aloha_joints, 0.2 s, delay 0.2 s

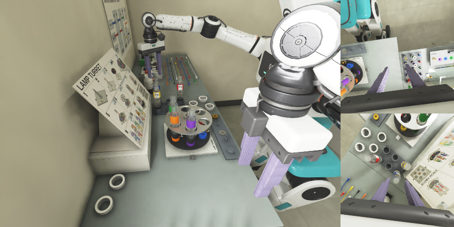R joints 112 20 -111 38 -67 99 -113, 616 -262 211, -1 0 -100, 77 63 -1, 52. L joints 136 79 -101 118 -65 115 -127, 314 368 246, 0 0 -100, -16 99 0, 60. Torso joints 290. Base. Camera 452 576 547, 9 -81 -58, -100 -7 -5
[2.367, 1.372, -1.757, 2.061, -1.133, 2.012, -2.213, 0.47, 1.954, 0.346, -1.936, 0.670, -1.167, 1.725, -1.968, 0.40, 0.290, 0.000, 0.000, 0.000]

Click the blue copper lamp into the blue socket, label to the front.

[2.367, 1.371, -1.758, 2.061, -1.133, 2.012, -2.212, 0.47, 1.953, 0.361, -1.937, 0.691, -1.174, 1.706, -1.958, 0.40, 0.290, 0.000, 0.000, 0.000]
